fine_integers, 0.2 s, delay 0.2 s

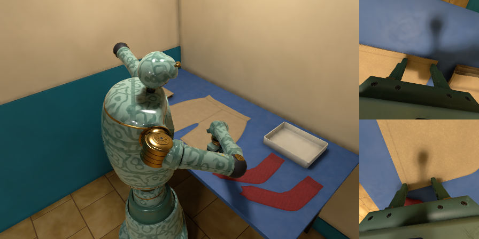R 385 17 815, -1 1 -100, 87 50 0, 60. L 79 502 815, 0 1 -100, -51 86 1, 60. Base. Camera 74 -855 1778, 11 79 -61, 99 -16 -4
38515,1670,81462,-15670,-27101,-28,6043,7932,50157,81477,8231,-30317,-99,5968,0,0,0

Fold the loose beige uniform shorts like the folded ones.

36760,798,81314,-15657,-27106,15,6043,6067,49263,81340,8205,-30293,-126,5972,-8,-6,1
